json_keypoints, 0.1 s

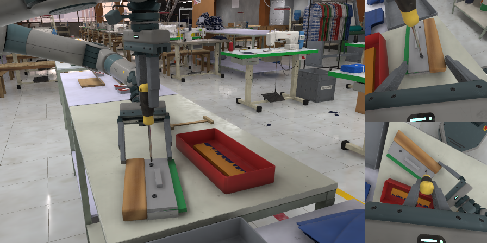R 553 -230 197, 0 0 -100, -32 95 0, 31. L 545 -199 36, -15 -75 -64, -98 20 0, 111. Base. Camera 384 -969 389, 31 90 -31, 94 -33 -2
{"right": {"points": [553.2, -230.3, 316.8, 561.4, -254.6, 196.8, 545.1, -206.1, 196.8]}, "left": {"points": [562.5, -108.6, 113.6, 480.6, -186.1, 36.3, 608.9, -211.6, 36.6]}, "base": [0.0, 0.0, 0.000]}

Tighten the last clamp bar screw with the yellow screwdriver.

{"right": {"points": [551.3, -228.6, 317.8, 559.5, -234.1, 197.8, 542.9, -222.8, 197.8]}, "left": {"points": [562.4, -108.6, 113.7, 482.6, -186.5, 36.4, 607.1, -211.0, 36.6]}}
